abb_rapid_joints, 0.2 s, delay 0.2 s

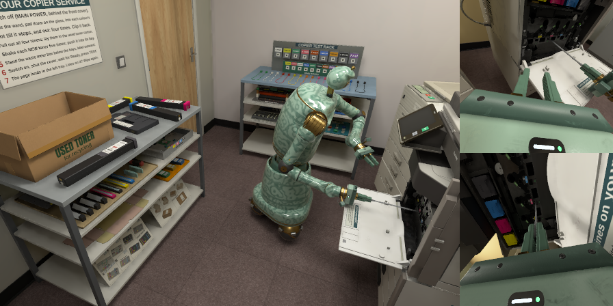R joints -6 5 4 108 -16 11 -73, 523 -284 599, 100 1 -2, -2 0 -100, 4. L joints 80 35 -103 124 -5 -65 -75, 529 -9 675, 73 -59 -35, -63 -78 0, 28. Torso joints 94. Base. Camera 330 -1739 1629, -36 79 -50, 91 41 0
T_ROB_R: MoveAbsJ [-5.6,5.0,4.3,108.5,-15.8,10.9,-73.5], vmax, fine, tool0;
T_ROB_R: g_MoveTo 3.6;
T_ROB_L: MoveAbsJ [80.3,34.7,-103.5,123.9,-4.7,-65.5,-74.6], vmax, fine, tool0;
T_ROB_L: g_MoveTo 27.7;
Set_torso [93.9];
Set_base [0.0,0.0,0.0];

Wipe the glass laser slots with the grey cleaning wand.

T_ROB_R: MoveAbsJ [-13.5,5.4,4.7,113.5,-11.9,11.7,-77.2], vmax, fine, tool0;
T_ROB_R: g_MoveTo 0.0;
T_ROB_L: MoveAbsJ [80.2,34.7,-103.5,123.8,-4.7,-65.4,-74.5], vmax, fine, tool0;
